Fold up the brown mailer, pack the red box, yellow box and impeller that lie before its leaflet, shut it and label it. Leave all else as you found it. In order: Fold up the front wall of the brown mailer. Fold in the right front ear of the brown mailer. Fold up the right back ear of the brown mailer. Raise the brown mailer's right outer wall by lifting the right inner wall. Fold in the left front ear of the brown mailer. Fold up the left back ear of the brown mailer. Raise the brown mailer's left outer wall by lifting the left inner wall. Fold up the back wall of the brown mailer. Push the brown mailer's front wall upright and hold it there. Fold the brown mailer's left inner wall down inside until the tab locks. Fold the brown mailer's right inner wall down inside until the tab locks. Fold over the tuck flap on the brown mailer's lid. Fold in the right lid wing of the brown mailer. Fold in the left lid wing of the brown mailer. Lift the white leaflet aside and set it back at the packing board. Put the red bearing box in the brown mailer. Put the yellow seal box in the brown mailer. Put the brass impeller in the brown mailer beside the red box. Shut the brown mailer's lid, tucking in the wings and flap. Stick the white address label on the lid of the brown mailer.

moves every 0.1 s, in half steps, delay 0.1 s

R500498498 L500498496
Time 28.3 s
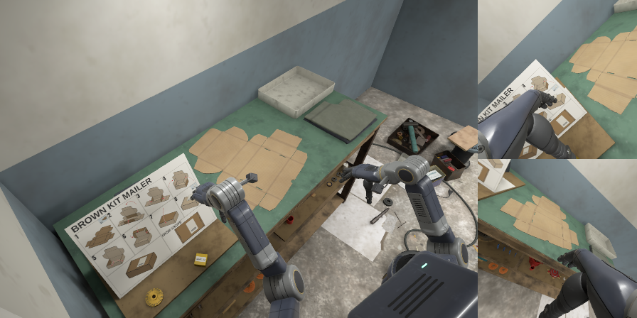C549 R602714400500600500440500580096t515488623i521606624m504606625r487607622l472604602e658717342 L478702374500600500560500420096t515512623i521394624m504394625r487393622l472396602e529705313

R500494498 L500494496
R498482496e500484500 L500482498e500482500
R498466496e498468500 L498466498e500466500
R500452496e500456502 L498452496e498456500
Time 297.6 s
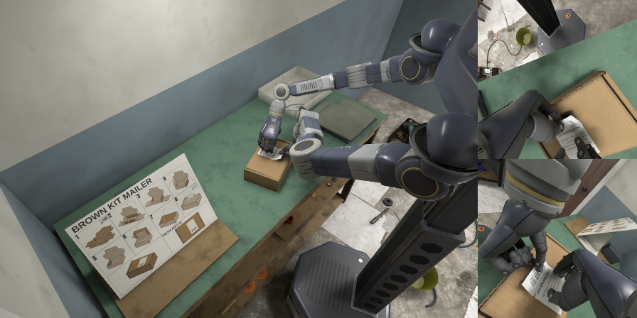C549 R534729469500600500459500409030t515525624i521569626m504569625r488570621l472572609e616657493 L546732461436568537434427520000t515460624i517449625m507456567r490459559l479460553e548652381

R502498498
hold
L504498496
hold
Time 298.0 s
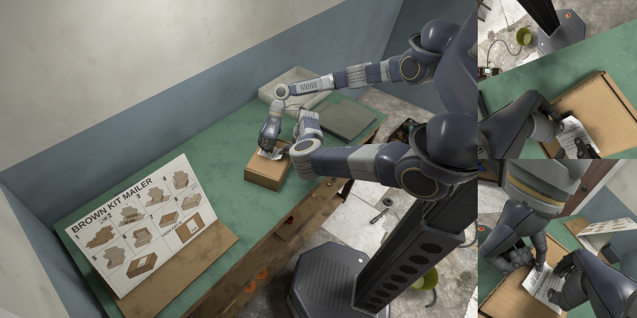C549 R534729469500600500459500409030t515525624i521569626m504569625r488570621l472572609e616657493 L546732461436568537434427520000t515460624i517449625m507456567r490459559l479460553e548652381

hold
L502498496
hold
R502500496
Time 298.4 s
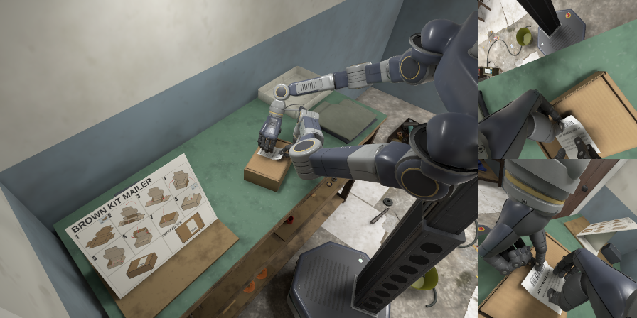C549 R534729469500600500459500409030t515525624i521569626m504569625r488570621l472572609e616657493 L546732461436568537434427520000t515460624i517449625m507456567r490459559l479460553e548652381

R508506494 L506498494500498500500
R512512490 L508498494500494500500
R514514491
R516514491 L504498494
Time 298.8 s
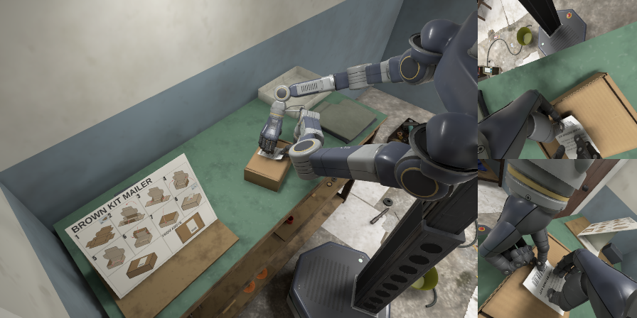C549 R536731468500600500459500409030t515525624i521569626m504569625r488570621l472572609e617658492 L547732461435568535434427518000t515461624i517449625m507456567r490459559l479460553e549653381

R512514494
R506514500
R504516504 L502498498
R504516504i500500499
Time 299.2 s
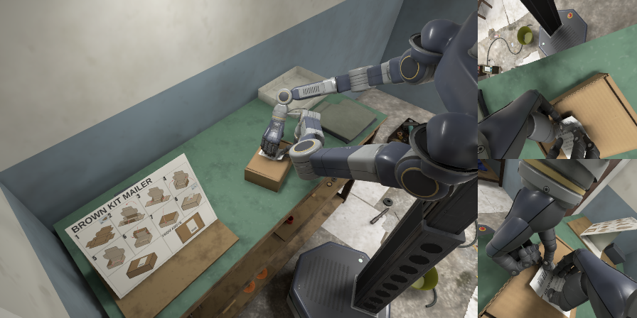C549 R538734467500600500459500409030t515525624i521569626m504569625r488570621l472572609e618660491 L547732461435568535434427518000t515461624i517449625m507456567r490459559l479460553e549653381

R506518504
Rt500499501
Rt500501501i500498500
Rt500503500i500496500m500499500
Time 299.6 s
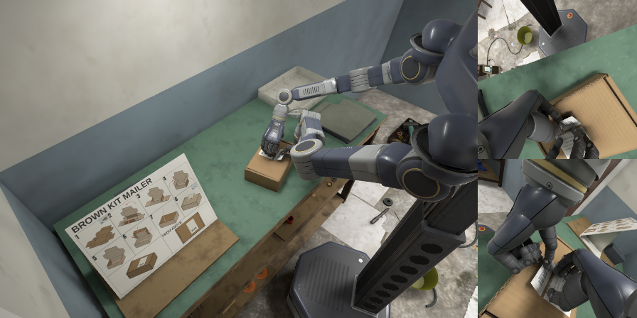C549 R538734468500600500459499409030t515526624i521570625m504570625r488570621l472572609e618660491 L547732460435568535434427518000t515461624i517449625m507456567r490459559l479460553e549653381

hold
hold
L500496500t501497499i500502499
L500494500t499500500i500499500
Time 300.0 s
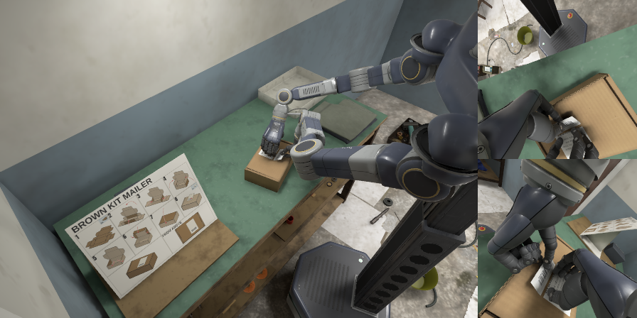C549 R538734468500600500459500409028t515527624i521570625m504570625r488570621l472572609e618660491 L547732461435568535434427518000t515461624i517449625m507456567r490459559l479460553e549653381

L500492500t500501500i500498500
L500490500t500502500i499496501
L498480500t500503500i499495501e490486502
L498468500t500506500i498489500m500500502r500500502l500500502
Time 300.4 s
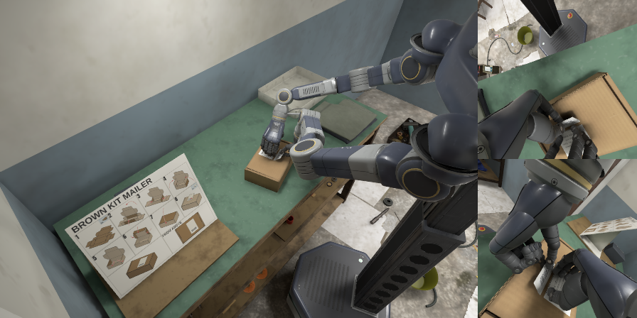C549 R538734468500600499459499409028t515527624i521570625m504570625r488570621l472572609e618660491 L546730461435568535434427518000t514463624i516447626m507456567r490459559l479460553e548651381

L502460500t501503500i499490499m500500505r500501504l500502502
L508454500i500494497m500500506r500501504l501502503
L516450499i500502496r500500504l501501503
L518450497i501509496r500500502
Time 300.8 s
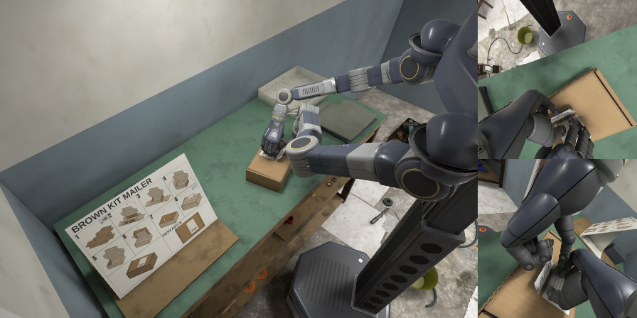C549 R538734468501600499459499409025t518528623i521567625m504569624r488570621l472572609e619660491 L544723461434567534434427518012t515467624i515423627m507456572r490460563l479462556e545649380

L518460497i501517496m499500502r500500502
Li502523495l500500502
Li502525496r500500501
Rt497495501i500504501m500501501 Li500505501
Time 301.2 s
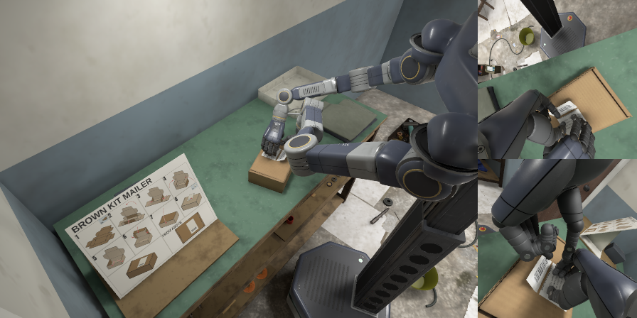C549 R538734468500600500459500409024t517529623i521566625m504569624r488570621l472572609e618660491 L547718461435567535434427518003t515466624i516441623m506456574r491460565l479462559e544647380

Rt497494501
Rt497493502i500505501m500501502 Li499498502
Ri500506501m500502502 L500500500
Rt496492502
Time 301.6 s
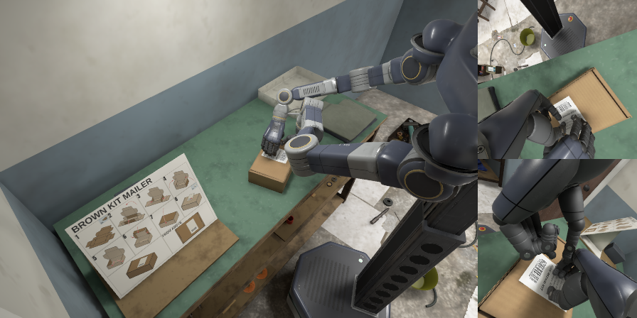C549 R538734468500600500459500409025t517528624i521568625m504568625r488570621l472572609e618660491 L547718461435568535434427518003t515466624i516440625m506456574r491460566l479461559e544647380

R500500498500500500500t496492501i500505501m500503502 L500500498
Rt495491501
Ri500501500m500503501
Rt499499500i500498500m500503501
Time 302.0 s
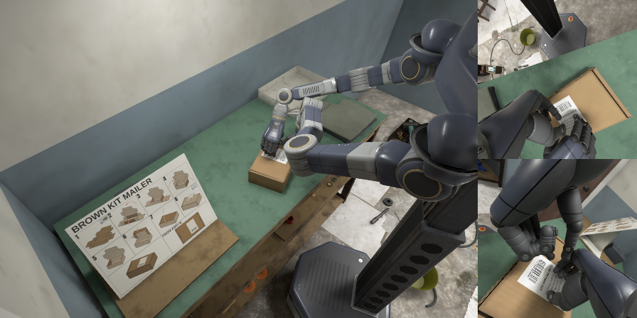C549 R538733468500600499459500409034t514522625i521572626m504568625r488570621l472572609e618660491 L546719461435568535434427518003t515466624i516440625m506456574r491460566l479461559e544647380

Rt499500500i500497500
R502506500t500501500m500503501
R504514502
R504518502t501501500
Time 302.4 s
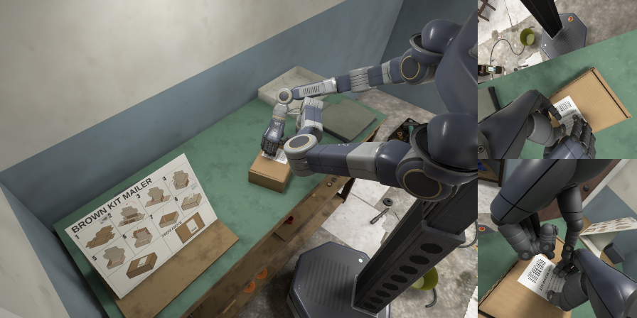C549 R538733468500600500459499409032t514522625i521569626m504570625r488570621l472572609e618660491 L547718461435568535434427518003t515466624i516440625m506456574r491460566l479461559e544647380

R500498498t501501500
Rt501501500
Rt501501500
R502500496m500499500
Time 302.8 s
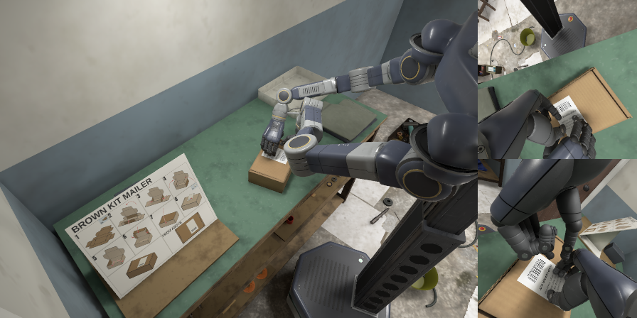C549 R537733468500600499459499409032t515523624i521569626m504571626r488570621l472572609e618660491 L546719461435568535434427518003t515466624i516440625m506456574r491460566l479461559e544647380

hold
R504506496m499499500
R506516498
R506520500502500500500
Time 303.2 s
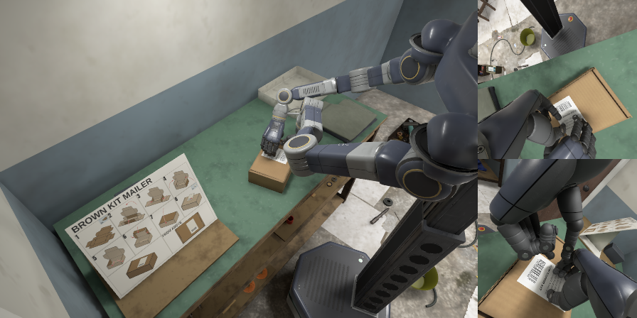C549 R538733468499600499459499409031t515524624i521569626m504570625r488570621l472572609e619660491 L547718461435568535434427518003t515466624i516440625m506456574r491460566l479461559e544647380

R506522502
Rt501501500m500499500 L500500500
hold
hold
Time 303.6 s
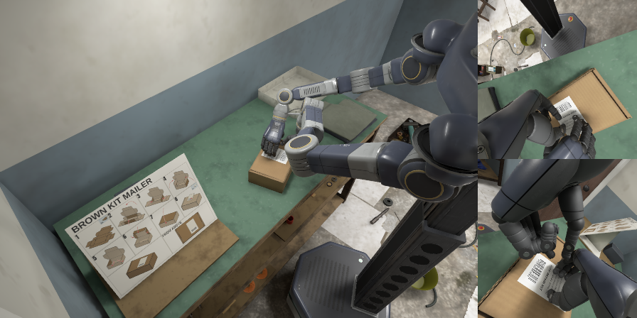C549 R538734468499600500459499409031t515524624i521570626m504570625r488570621l472572609e619660491 L547718460435568535434427518003t515466624i516440625m506456574r491460566l479461559e544647380

Ri500499499 L500498500
Rm501499500
hold
hold
Ri500501501
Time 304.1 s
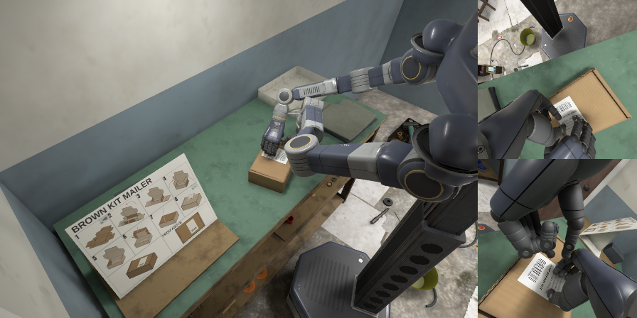C549 R538734468499600500459500409030t515524624i521569625m504570625r488570621l472572609e618660491 L547718460435568535434427518003t515466624i516440625m506456574r491460566l479461559e544647380

hold
Rt500501501
hold
R506520498
Rt500500501 L498500500
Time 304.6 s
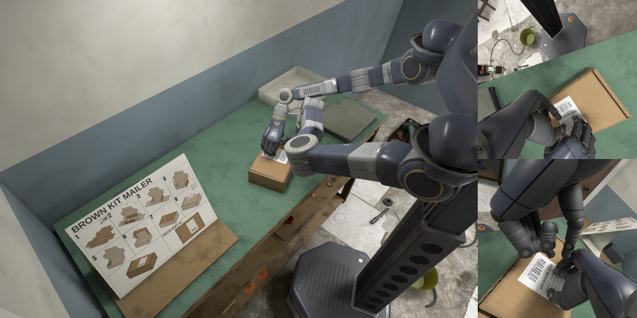C549 R538734468499600500458500409029t515525624i521569625m504569625r488570621l472572609e619660491 L547718461435568535434427518003t515466624i516440625m506456574r491460566l479461559e544647380

Rt500499501m499499501 L498500502
L498500502
hold
hold
R504504500t501497500i501503500m500502500r500502500l500502500 L529510487t500503500i500497500
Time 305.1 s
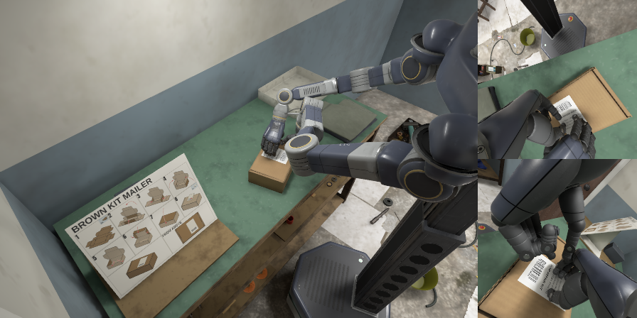C549 R538733468499600501459500409029t515525625i521569625m504568625r488570621l472572609e619660491 L547718461435568535434427518003t515466624i516440625m506456574r491460566l479461559e544647380

R502490500t501495500i501505500m500504501r500503500l500503500 L557522476500502500500t500504500i500496500
R492482506t501494500i500504500m500505501 L569526471500504500500
R482480507t500498500i500501500m500503500 L569522469500504500500
R478492507500502500500 L565526468
